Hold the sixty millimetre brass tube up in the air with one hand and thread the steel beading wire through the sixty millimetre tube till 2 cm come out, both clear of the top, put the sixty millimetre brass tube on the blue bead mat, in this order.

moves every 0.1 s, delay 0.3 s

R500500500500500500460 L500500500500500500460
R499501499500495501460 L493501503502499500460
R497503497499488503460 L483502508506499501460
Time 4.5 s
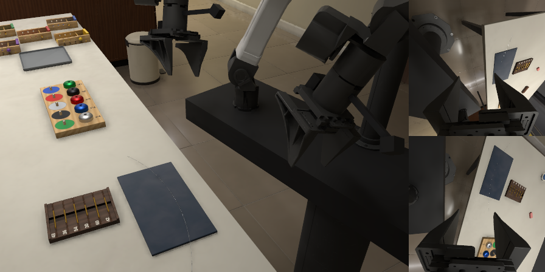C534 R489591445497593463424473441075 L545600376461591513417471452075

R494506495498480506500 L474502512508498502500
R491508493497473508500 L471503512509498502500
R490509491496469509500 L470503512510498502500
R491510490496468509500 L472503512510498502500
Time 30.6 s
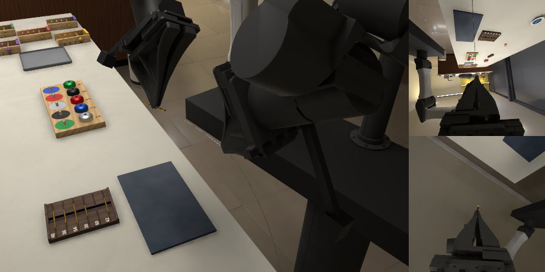C534 R482570369527560425573538556002 L507568343443551564429508430000

hold
hold
R500499500499501502500
R500499500498502504500
hold
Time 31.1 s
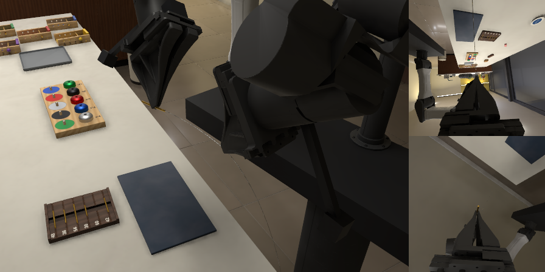C534 R482570369525560424573541555002 L507568343443551564429508430000

hold
hold
hold
R500499500499501502500
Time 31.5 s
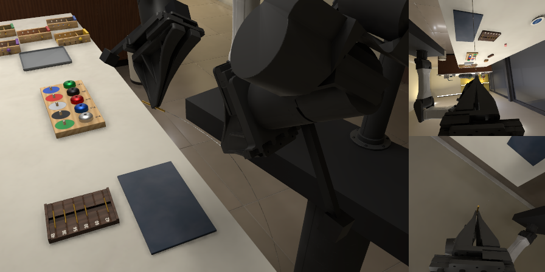C534 R482570369522559422572544554002 L507568343443551564429508430000

R500499500498501504500
hold
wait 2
R500499500498501503500
R501499500498502504500
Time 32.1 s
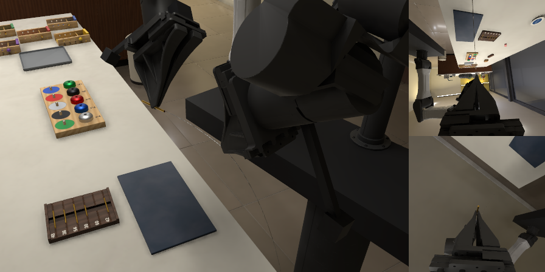C534 R482570369519559421571547552002 L507568343443551564429508430000

hold
hold
R499499500499500501500
hold
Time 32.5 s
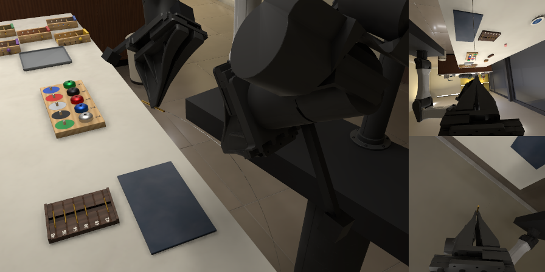C534 R482570369517558421571549551002 L507568343443551564429508430000

hold
R501499500
hold
R500499500499501502500
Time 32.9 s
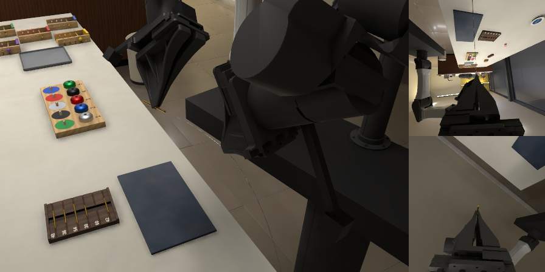C534 R482570369516558420570550550002 L507568343443551564429508430000

R499498500498501504500
hold
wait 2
R504499499
R507499498499499501500
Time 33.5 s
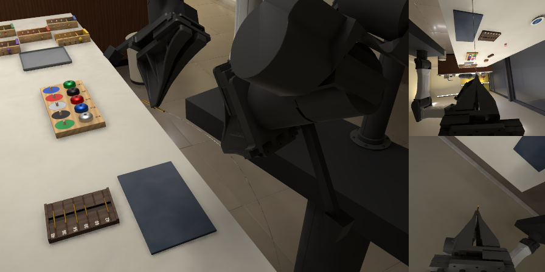C534 R482570369513557419569553549002 L507568343443551564429508430000

hold
R502499499500499500500
hold
hold
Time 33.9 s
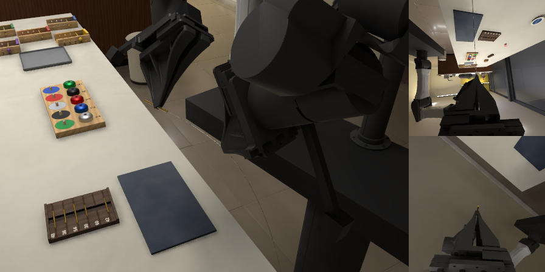C534 R483570369514557419569553549002 L507568343443551564429508430000

hold
R504498493500499501500
R508497487501499502500
R511496484502499502500
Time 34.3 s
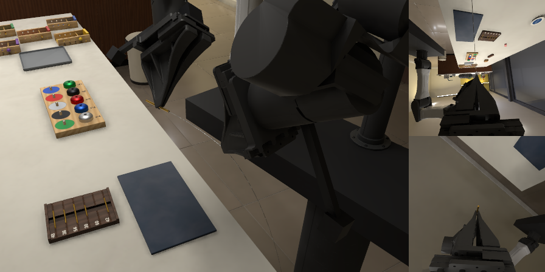C534 R484570369514557419569553550002 L507568343443551564429508430000

R512497484504500503500
R512497485504500503500
R512498485504500504500
R512499485505500504500
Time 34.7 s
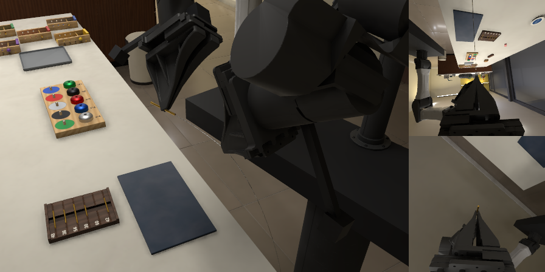C534 R487568363513560421567554552002 L507568343443551564429508430000

R512499484505501504500
R513499485504501503500
R513500486504500503500
R512500486504500503500
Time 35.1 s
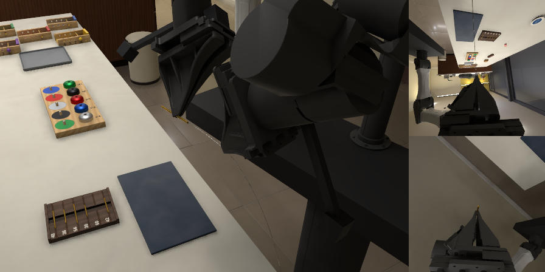C534 R491568358511564424564554555002 L507568343443551564429508430000

R511500487504500503500
R507501492
R503501497501500501500
hold
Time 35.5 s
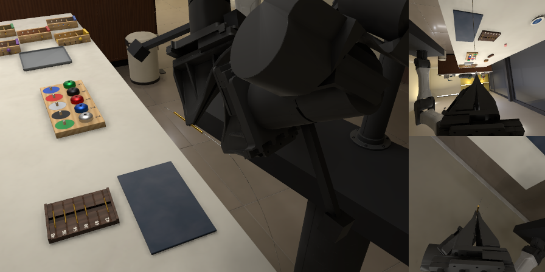C534 R496567352507569428562554557002 L507568343443551564429508430000

hold
R501501499
hold
hold
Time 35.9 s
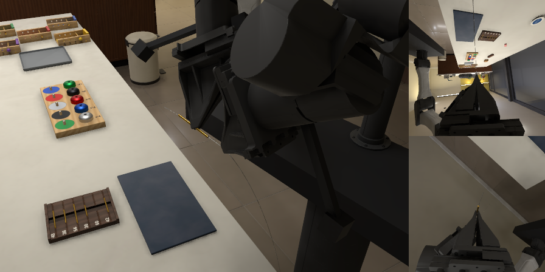C534 R497567351507570429561554558002 L507568343443551564429508430000

hold
hold
hold
hold
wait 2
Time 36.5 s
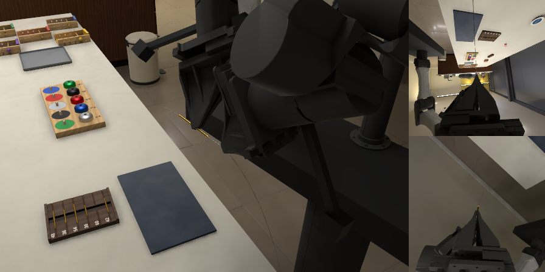C534 R497567351507570429561554558002 L507568343443551564429508430000

L500500500501500500526
hold
hold
hold
hold
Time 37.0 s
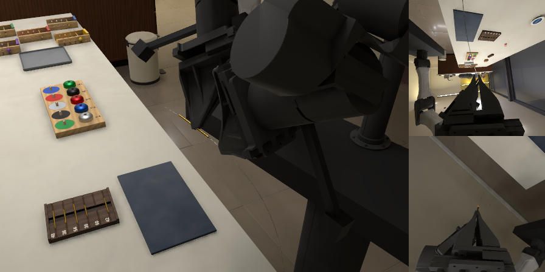C534 R497567351507570429561554558002 L507567343443551564429508430026

hold
L500500499
L504496494501499501500
L510490487503499502500
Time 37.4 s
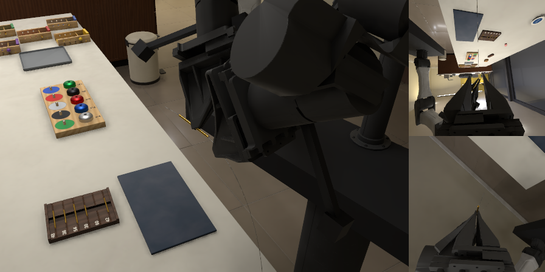C534 R497567351507570429561554558002 L507567343443551564429508430026

L519488479501495501500
L527489473498488499500
R496501507501501499500 L532490471496483497500
R491501517502502496500 L534492470495481496500
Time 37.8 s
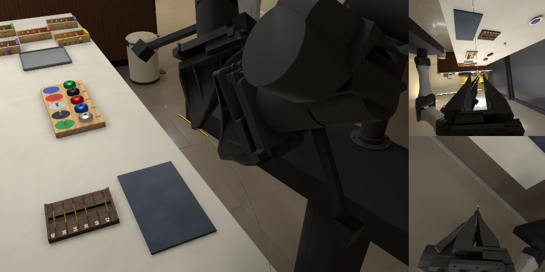C534 R497567351507570429561554558002 L509566339441549564430509429026

R486501531504503493500 L533495470494479495500
R480501542504505491500 L532496469495478494500
R477502548505506490500 L531496470495478495500
R478503548505505489500 L531495471496478496500
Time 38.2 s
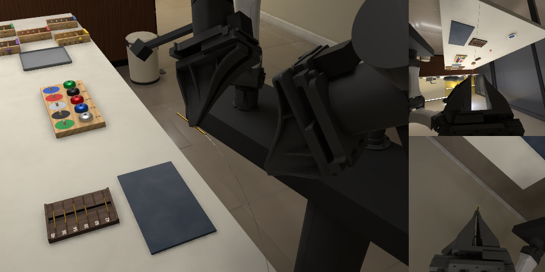C534 R494568357508571430565549558002 L523562326429556543451506413026

R481510546505505489500 L530495474496479496500
R484518544505505489500 L526494477497482497500
R485527541505506488500 L521496480497485498500
R484533536505506488500 L517497484498488499500
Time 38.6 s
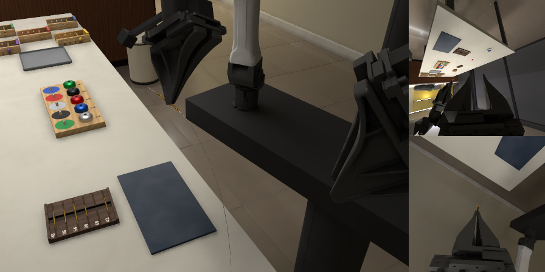C534 R485570375513574434576536555002 L534561314424562518480503402026

R485538532505505488500 L511498490499492499500
R486540530505505489500 L505499495
R487543529505505489500
R488545527504505490500
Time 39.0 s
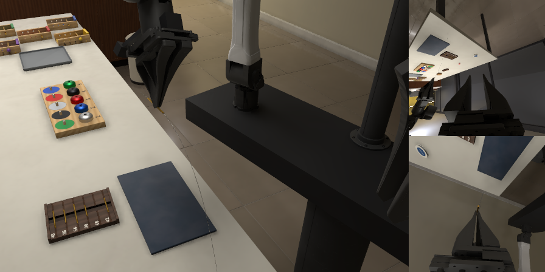C534 R479583390520576438584519551002 L541559308424564503496500400026

R490548522503504492500
R493550518503502494500
R495551515502502495500
R496550513501502495500
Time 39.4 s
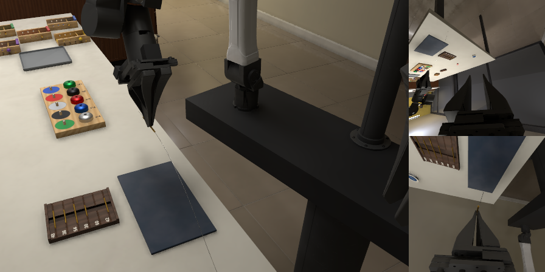C534 R474600400525577441589505545002 L541559308424565503497500400026

R497547512501502496500
R498542509501501497500
R499534507501501497500
R499524505
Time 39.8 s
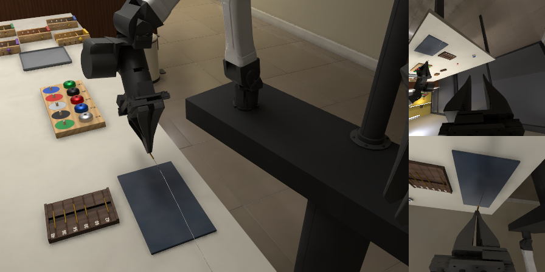C534 R472620406528577442590499543002 L541559308424565503497500400026

R500514503
R501507501500500499500
R501503500
hold
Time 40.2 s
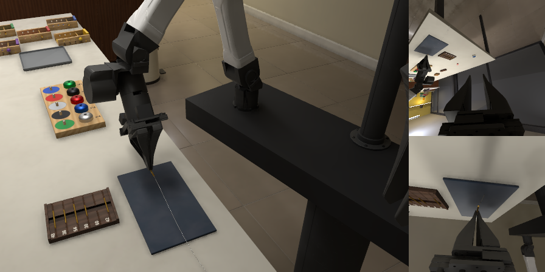C534 R471629408529577443591497542002 L541559308424565503497500400026

hold
R500505500501501499500
R500510500502501499500
R499513500
R500513500
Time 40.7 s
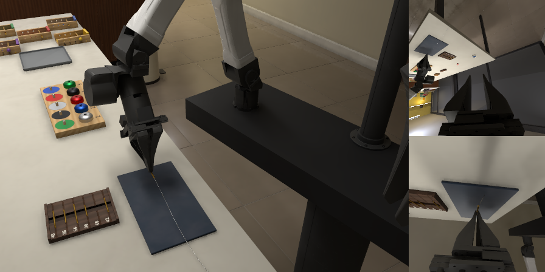C534 R471630408530577443591496542002 L541559308424565503497500400026

R501512500
R502511500501500500500
hold
hold
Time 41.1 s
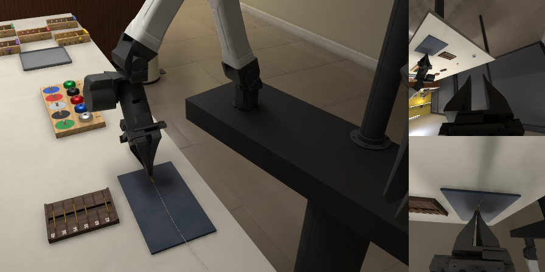C534 R471634407530577444591495541002 L541559308424565503497500400026

hold
R501504501501500500518
hold
hold
hold
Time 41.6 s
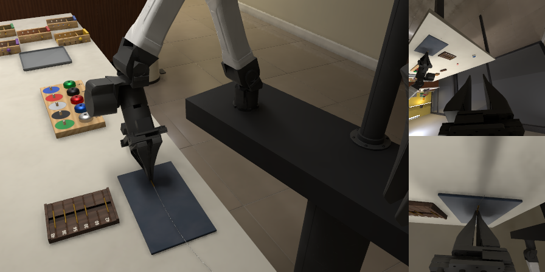C534 R471636407529577444591495541002 L541559308424565503497500400026

R501504501
hold
R500496502
R499484503
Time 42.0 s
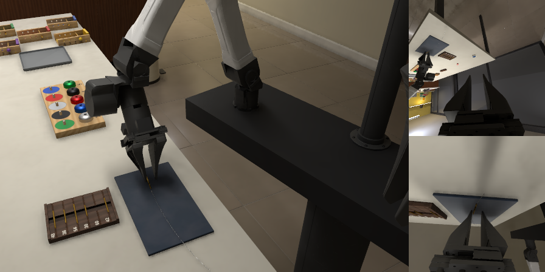C534 R471636407530577444591495541020 L541559308424565503497500400026

R497469505
R492458508
R487454515
R485455523
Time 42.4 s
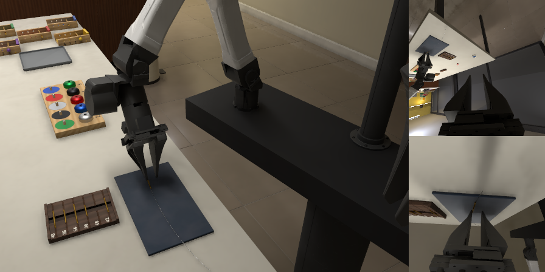C534 R472634408530577444591494541020 L541559308424565503497500400026

R485459527
R487462527
R489467523
R491474518
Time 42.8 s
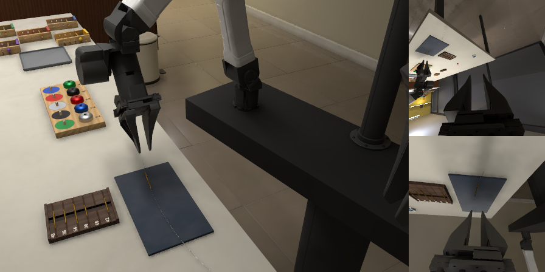C534 R468617413530578444591495541020 L541559308424565503497500400026

R494483511
R497491505
R498496502
hold
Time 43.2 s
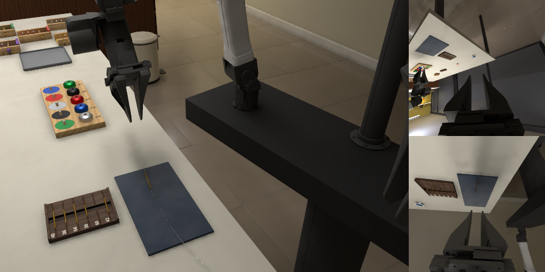C534 R463604423530578445591494541020 L541559308424565503497500400026

hold
hold
hold
hold
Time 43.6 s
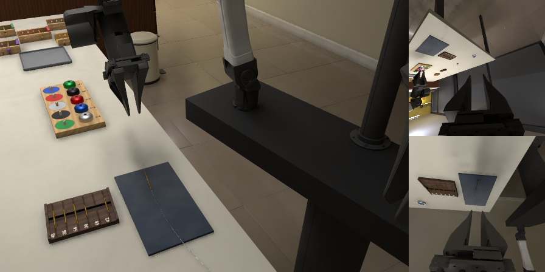C534 R463603423530578445591494541020 L541559308424565503497500400026

hold
hold
hold
hold
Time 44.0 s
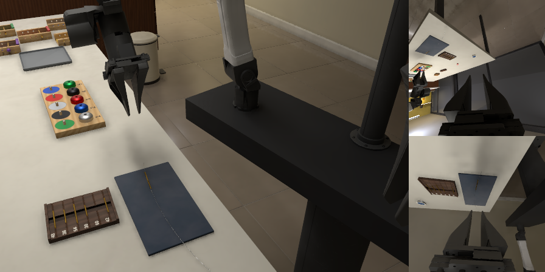C534 R463603423530578445591494541020 L541559308424565503497500400026

hold
hold
hold
hold
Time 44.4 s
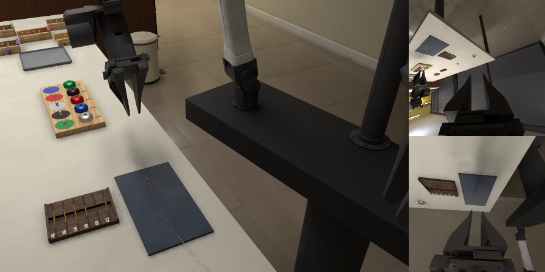C534 R463603423530578445591494541020 L541559308424565503497500400026

hold
hold
hold
hold
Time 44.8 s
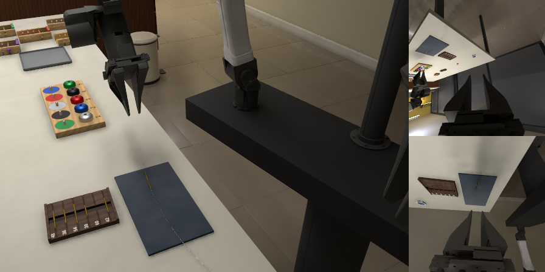C534 R463603423530578445591494541020 L541559308424565503497500400026

done
